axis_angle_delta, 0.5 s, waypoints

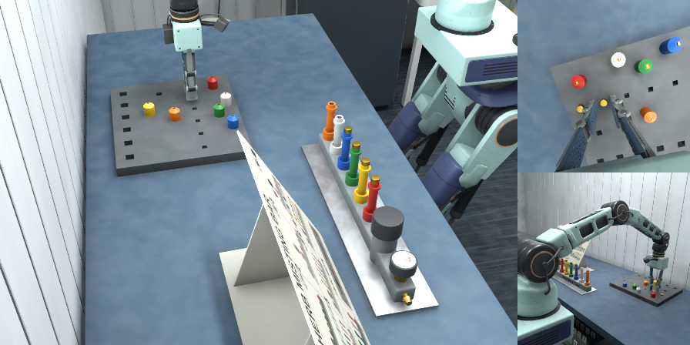R 700 -5 47, 0 0 -100, -2 100 0, 28. Base. Camera 794 1314 834, -15 -77 -62, -98 20 -1

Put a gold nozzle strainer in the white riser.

position: 0.0 0.0 -0.2; gripper: 1.0
base: 0.0 0.0 0.0
